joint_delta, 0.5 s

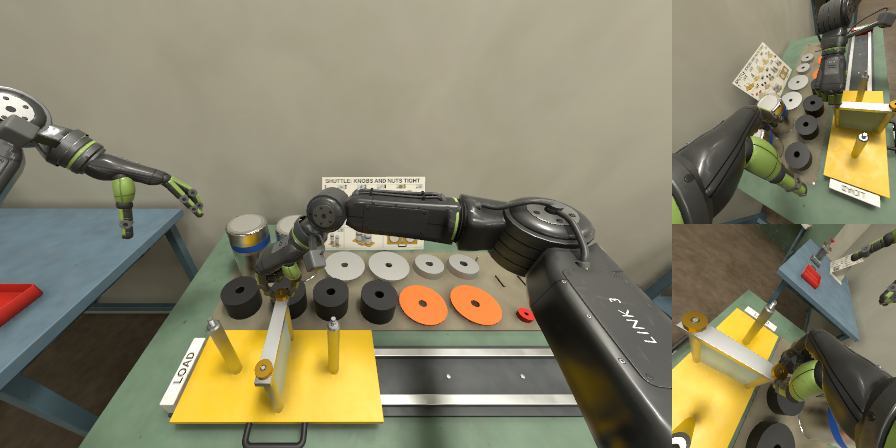R joints 98 13 -94 89 110 -52 -18, 422 120 227, -2 1 -100, 0 100 1, 11, tips 13 28 124, 17 64 126, 6 44 70, -10 42 62, -22 41 56. L joints 85 59 -46 76 108 -101 -20, 475 337 373, -19 -15 -97, -64 77 0, 96, tips 15 12 123, 21 -106 124, 4 -106 125, -13 -107 122, -28 -104 102. Torso joints 396. Base. Head 0 34. Camera 112 3 617, 82 0 -57, 0 -100 0

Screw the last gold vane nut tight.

R501500500501500500501508t500494500i500505500r500500500l500500500 B500500500 E501500
